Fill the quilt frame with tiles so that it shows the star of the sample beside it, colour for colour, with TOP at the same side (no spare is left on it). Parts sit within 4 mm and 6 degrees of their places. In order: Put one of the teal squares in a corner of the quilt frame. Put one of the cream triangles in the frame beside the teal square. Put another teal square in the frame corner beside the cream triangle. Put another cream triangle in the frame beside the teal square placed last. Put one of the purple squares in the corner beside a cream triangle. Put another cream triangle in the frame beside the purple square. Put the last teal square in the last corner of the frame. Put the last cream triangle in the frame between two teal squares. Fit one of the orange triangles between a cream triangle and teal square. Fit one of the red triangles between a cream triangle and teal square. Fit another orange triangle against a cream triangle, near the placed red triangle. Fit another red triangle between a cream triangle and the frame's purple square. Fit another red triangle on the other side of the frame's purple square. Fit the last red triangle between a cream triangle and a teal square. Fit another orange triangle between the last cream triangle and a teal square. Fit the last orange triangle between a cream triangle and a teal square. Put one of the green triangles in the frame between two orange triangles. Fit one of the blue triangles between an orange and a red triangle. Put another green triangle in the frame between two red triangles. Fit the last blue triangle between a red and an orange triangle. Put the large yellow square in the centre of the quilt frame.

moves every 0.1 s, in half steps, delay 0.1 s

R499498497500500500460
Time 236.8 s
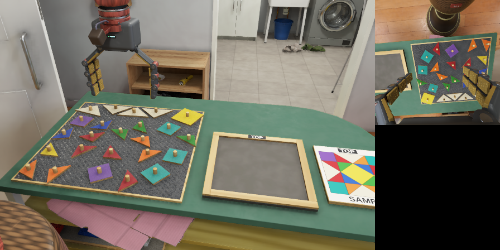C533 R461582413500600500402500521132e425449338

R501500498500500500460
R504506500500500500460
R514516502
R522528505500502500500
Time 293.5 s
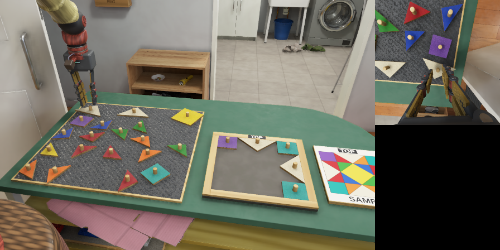C533 R407627493500600500400500504027e409500403

R499526497
R499530497
R501518498
R502508496
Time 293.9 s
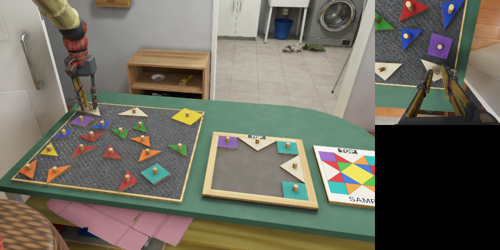C533 R407632493500600500400500504027e409503405

hold
hold
hold
hold
R501496498500500500482
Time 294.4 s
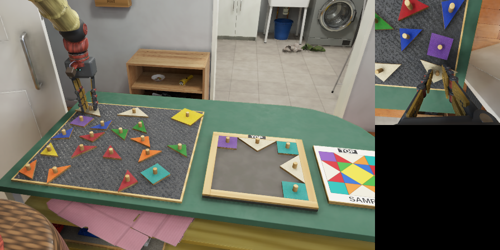C533 R407633493500600500400500504027e409504405

hold
hold
hold
hold
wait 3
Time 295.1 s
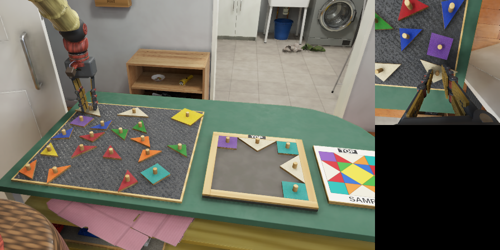C533 R407633493500600500400500504023e408504405

hold
hold
hold
R501496498500500500497
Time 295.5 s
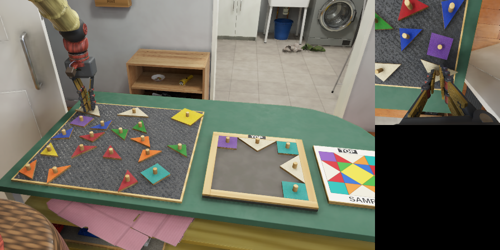C533 R407633493500600500400500504011e408504405

R501486498
R502470496
R508454492500502500500
R519448486500506500500
R540450473500512500500
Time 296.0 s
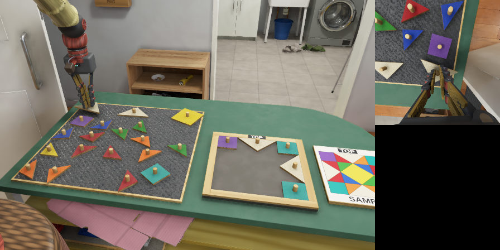C533 R407628493500600500400500504011e409501404

R566462459500520500500
R588476442500528500500
R603488433500534500500
R611494430500536500500
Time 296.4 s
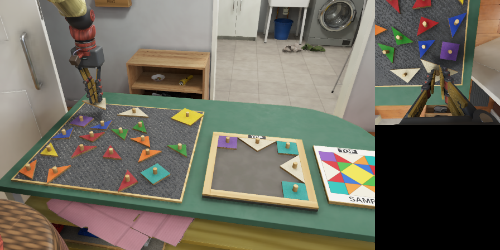C533 R420621485500600501402500518011e415492397

R611496428498536499500
R611498428498536499500
R610498427498536499500
R611496428498536499500
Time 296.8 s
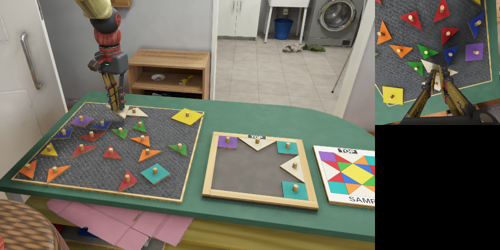C533 R443620470500600501410500543011e427485390

R611494430500536500500
R611496428498536499500
R611498428499536497500
R611496428499534497500
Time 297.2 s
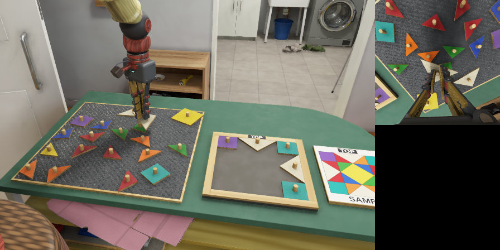C533 R466620455499600500424499565011e439481382

R610496427498534499500
R610498427498536499500
R611500430499536497500
R611502430501536498500
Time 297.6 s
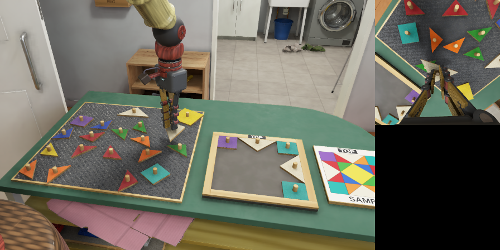C533 R490620440499600500444499583011e451480374

R609506429501536498500
R603510431498534499500
R594512438498532499500
R572510453499524497500
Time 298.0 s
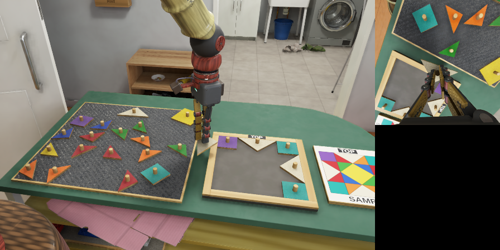C533 R513622426499600501467499594011e463482367

R543506471499514497500
R516500487499506497500
hold
R498496499
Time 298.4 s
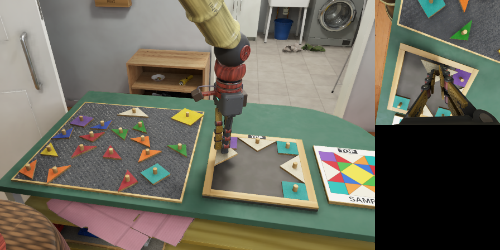C533 R524624419499600500479500598011e469484365

hold
hold
hold
hold
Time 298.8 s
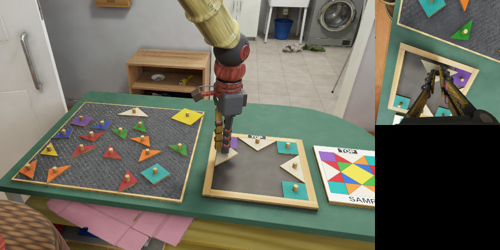C533 R524624419500600500479500598011e469484365

R494496499
hold
hold
hold
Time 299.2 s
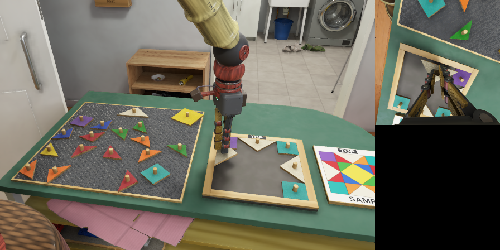C533 R524625419500600500479500598011e469484365

R496510498
R496524498
R497530497
R499524497
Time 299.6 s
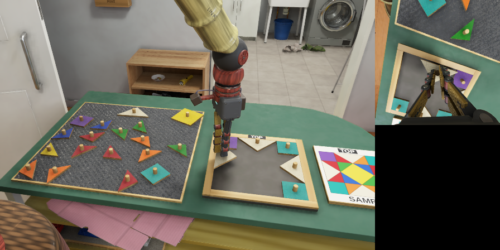C533 R524628419500600500479500598011e470486366

R496514498
R494506498
R494502499
R496500500
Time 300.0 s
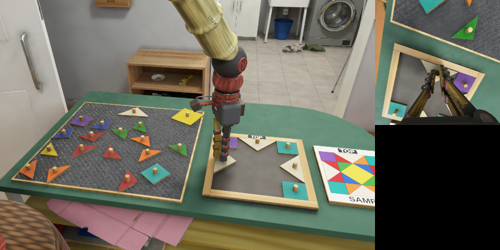C533 R523632419500600500479500598011e471488367

R496500500
hold
R496498498
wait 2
R496496498500498500516
hold
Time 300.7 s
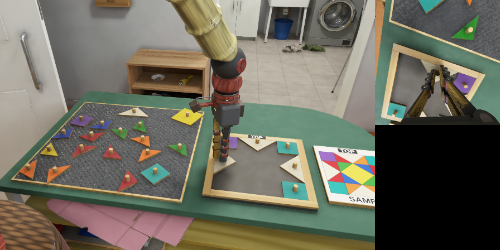C533 R523632419500600500479500598011e471489367

hold
hold
hold
hold
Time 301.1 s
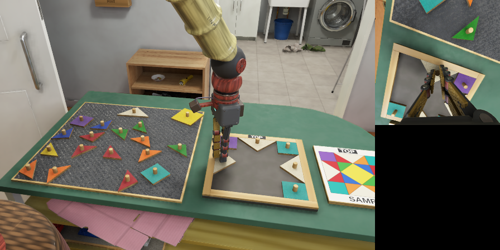C533 R523632419500600500478500598015e470489367

hold
hold
R498490499
R498476499
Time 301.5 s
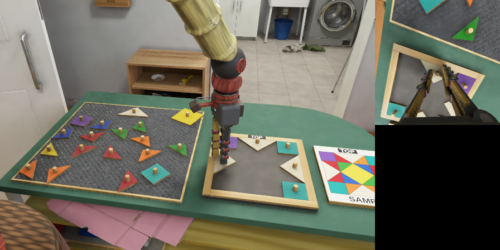C533 R523632419500600500478500598027e471489367

R491462496
R481454494
R459458489
R433468480
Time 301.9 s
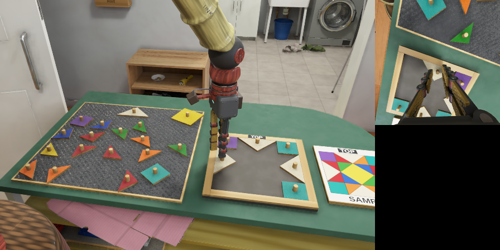C533 R521625419500600500478500598027e468484365

R409482474
R395492470
R387502469
R385508468
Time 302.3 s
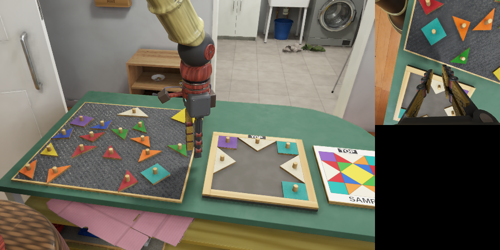C533 R502623413501600500478500598027e458475361

R392512469
R400512470
R423510478
R452506486
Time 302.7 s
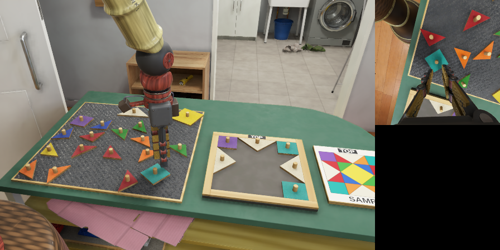C533 R480626407501600500478500598027e447470359

R479504493
R494500498
R499498497
hold
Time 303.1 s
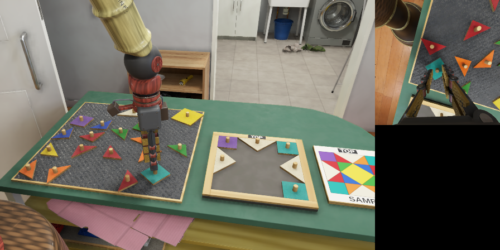C533 R475627406500600500478500598027e444470359

hold
R501512498
R501526498
R501530498
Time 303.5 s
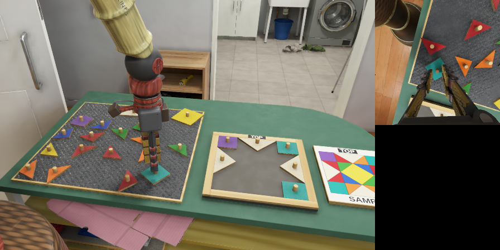C533 R476629406500600500478500598027e445470360

R501520498
R499510497
hold
hold
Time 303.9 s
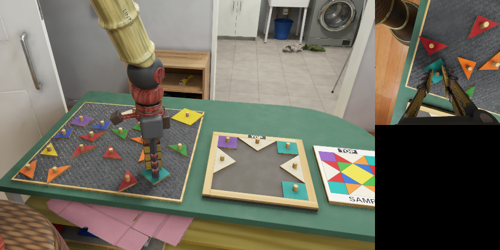C533 R476633406500600500478500598027e447474362

hold
R499498497500500500482
hold
R498496499
R498496499
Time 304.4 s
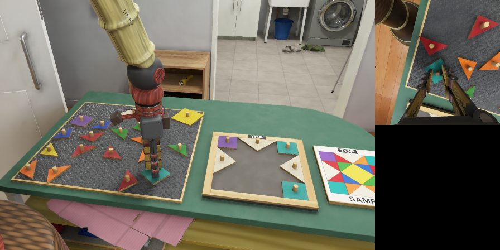C533 R476633406500600500478500598026e447474362

hold
hold
hold
hold
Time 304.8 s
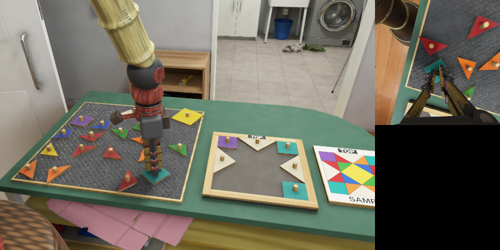C533 R476633406500600500478500598011e447474362

R499488497500500500497
R499472497
R505456498500496500500
R515446496500492500500
R538450492500484500500
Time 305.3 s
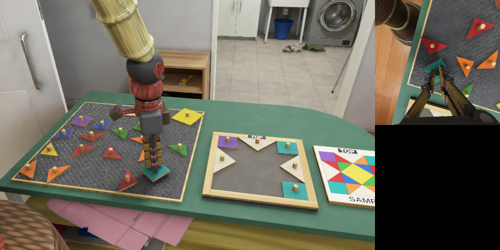C533 R476628406500600500477500597011e445471360

R565462486500474500500
R589480481500466500500
R603494477500460500500
R611504476500456500500
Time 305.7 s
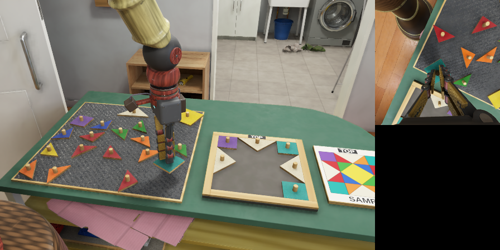C533 R489621404500600500461500592011e449468355

R612510476501454498500
R605512478499456497500
R596512478499460497500
R572508483499470497500
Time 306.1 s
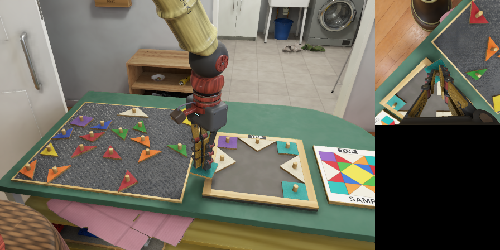C533 R512623399499600500434499575011e462474354

R544502488501482498500
R518500494501490498500
R503498497
hold
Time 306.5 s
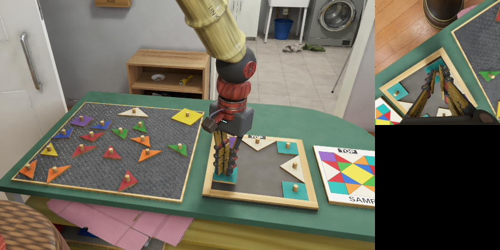C533 R524625397499600500423499563011e469478353

hold
R498510499499498497500
R497522497499496497500
R496528498
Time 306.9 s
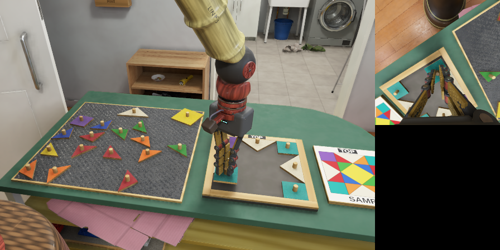C533 R524626397500600500422500563011e469478353

R498522499
R496514498
R494506498
R491502496
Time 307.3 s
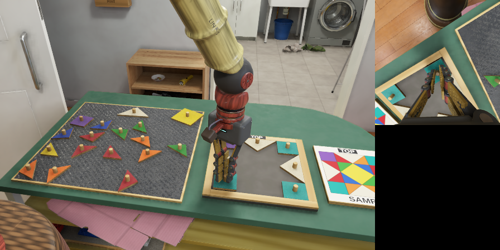C533 R524631396500600500421501562011e471481355

R489500495
R493498497
R496498498
hold
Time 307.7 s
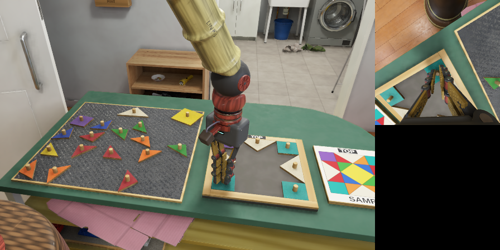C533 R522632396501600500421501562011e470481355

hold
hold
R496498498502500501515
hold
hold
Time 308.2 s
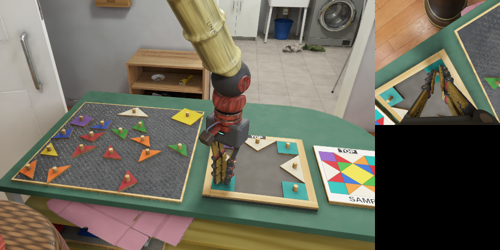C533 R522632396500600500421500562011e471482355

hold
hold
hold
hold
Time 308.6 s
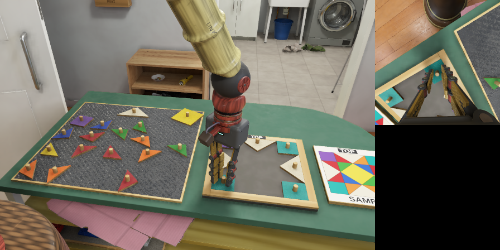C533 R522633396500600500421500562026e471482355

hold
R499488497
R498474499
R494462504
R486456513
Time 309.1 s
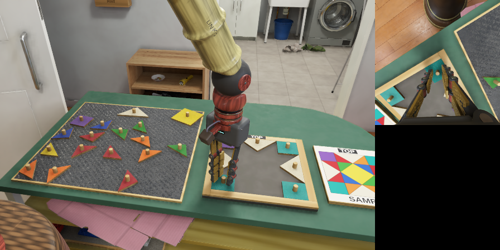C533 R522631396500600501421500562026e470480354

R471460531
R455468555
R437482575497502501500
R427492588
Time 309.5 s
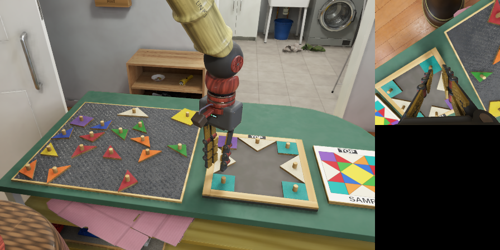C533 R517623403500600501421500562026e464476356

R421496592500502500500
R421498592
R420496594502502501500
R420496594502502501500
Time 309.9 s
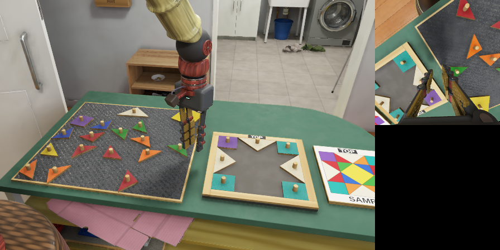C533 R501622422501600499422501563026e456477366

R422496595502504501500
R422496595
R420498594502502501500
R420496594
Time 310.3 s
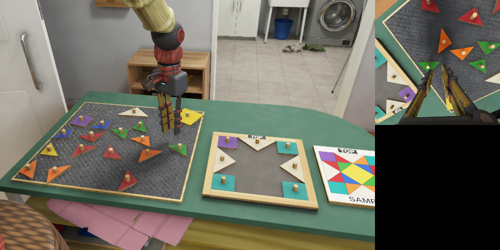C533 R485622443501600499424501564026e448481376

R420498594502502501500
R422498595
R422502595502502501500
R423508593
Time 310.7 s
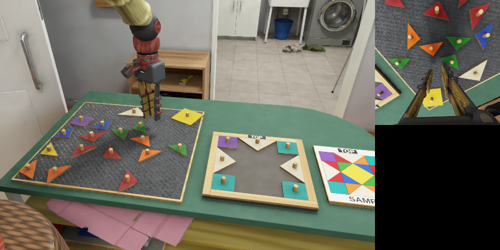C533 R468623463501600499424501565026e439487387

R426514590504504502500
R432514582
R447510562
R469506537502500501500
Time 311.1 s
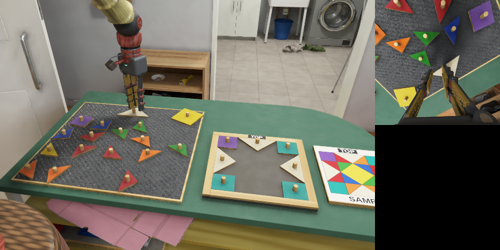C533 R452625483501600499426501567026e432497398

R489502515
hold
R502498496
hold
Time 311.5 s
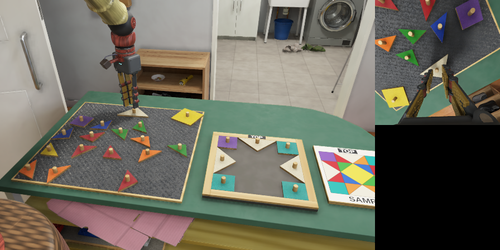C533 R448627488501600500426501567026e430501401

hold
hold
hold
R506496496
hold
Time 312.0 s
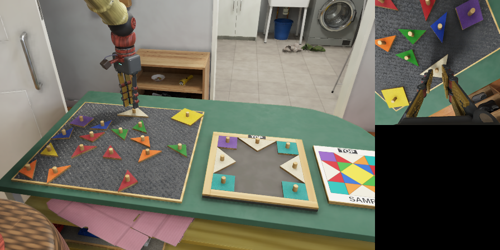C533 R448627488500600500426500567026e430501401

hold
hold
R501512498
R502524496
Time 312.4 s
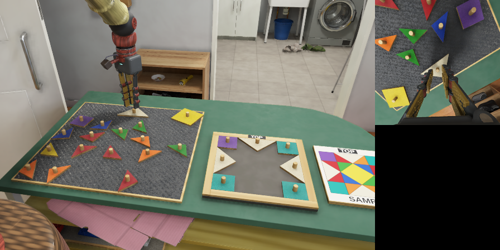C533 R449627488500600500426500567026e430500401

R502528496
R501518498
R501508498
hold
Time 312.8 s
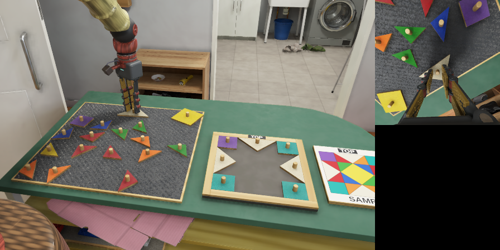C533 R449632488500600500426500567026e430504402

hold
R502496496
R502496496500500500483
hold
R501496498
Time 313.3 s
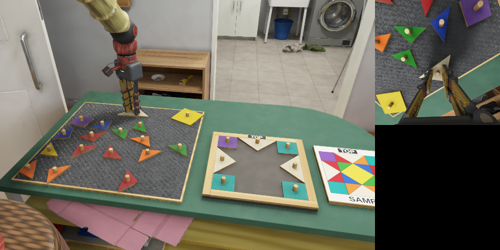C533 R449633488500600500426500567026e430504402

hold
hold
hold
hold
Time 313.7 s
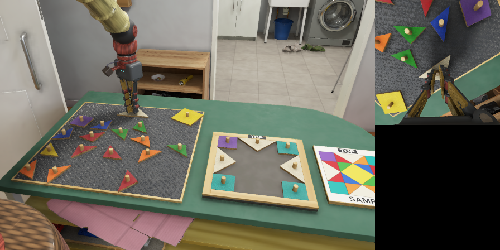C533 R449633488500600500426500567011e430504403

hold
R501494498500500500497
R501480498
R502464494
R510450487
